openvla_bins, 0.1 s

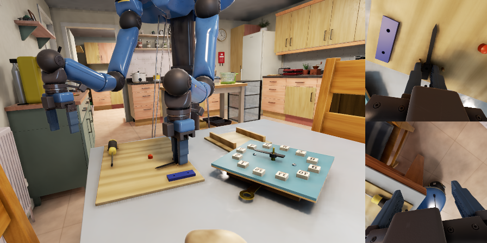R -412 23 676, 4 97 24, -91 -6 42, 94. L -7 110 582, 4 97 23, -53 -18 83, 20. Base. Camera 267, -5 -97 -24

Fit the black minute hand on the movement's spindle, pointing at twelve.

128 128 128 128 128 128 255 128 128 128 128 128 128 0 128 128 128
